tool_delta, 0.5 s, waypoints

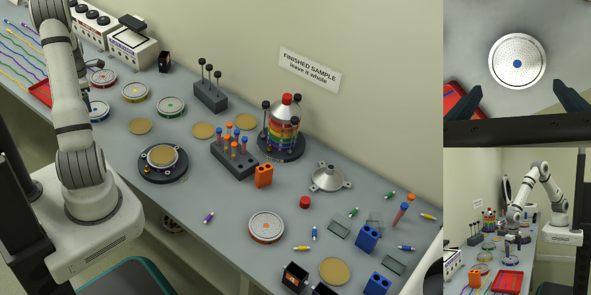R -509 1124 1319, 0 100 0, 40 0 -92, 110. Base. Camera 1203, 0 72 69, 100 0 0

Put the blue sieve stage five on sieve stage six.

R515503554500500500500 B500500500
